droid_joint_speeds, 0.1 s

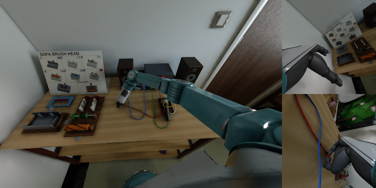R joints 74 14 -72 45 111 -71 -129, 584 -50 9, 34 34 -88, -72 70 0, 1, tips 18 34 106, 18 57 108, 6 44 64. L joints 101 73 -38 114 88 -110 36, 418 379 418, 0 0 -100, -100 0 0, 96, tips 15 12 123, 21 -106 124, 4 -106 125. Torso joints 257. Base. Head -23 47. Camera 162 -31 531, 63 -27 -73, -39 -92 0

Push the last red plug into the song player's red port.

[-0.10, 0.46, -0.19, 1.39, -0.20, 0.49, 0.87, 1.00, 0.000, 0.000, 0.000, 0.000, 0.000, 0.000, 0.000, 0.000, 0.000, 0.00, 0.00, 0.00, 0.00, 0.00, 0.00, 0.00, 0.00, 0.000, 0.000, 0.000, 0.000, 0.000, 0.000, 0.000, 0.000, 0.000, 0.000, 0.000, 0.000, 0.00, 0.00, 0.00]
